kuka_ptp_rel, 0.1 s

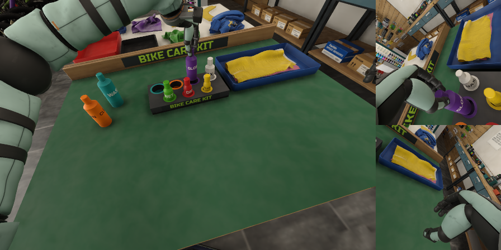R joints 134 92 -88 120 -124 93 -142, 556 -256 161, 0 0 -100, 99 -12 0, 36, tips 13 15 105, 18 64 106, 3 64 105. L joints 116 55 -69 78 101 -86 65, 716 124 138, 1 0 -100, -98 20 -1, 11, tips 13 -27 104, 18 -50 105, 3 -51 105. Torso joints 80. Base. Camera 274 20 356, 58 20 -79, 21 -97 -9

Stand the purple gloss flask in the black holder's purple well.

R: GRIP(36.7)
L: PTP_REL {A1 -0.05, A2 0.15, A3 0.04, A4 0.10, A5 0.03, A6 0.00, A7 -0.06}
L: GRIP(0.0)
